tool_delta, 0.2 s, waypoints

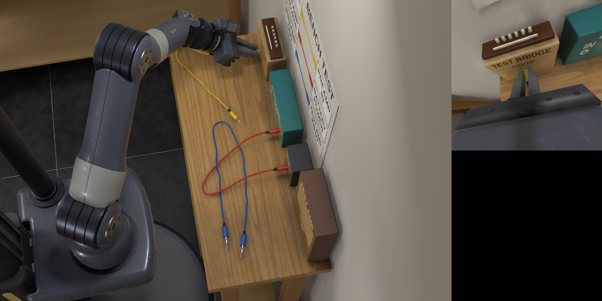R 37 1483 945, 75 64 13, 17 -1 -99, 9. Camera 1538, -2 91 41, 100 2 0

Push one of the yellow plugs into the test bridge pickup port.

R509500509500501500491
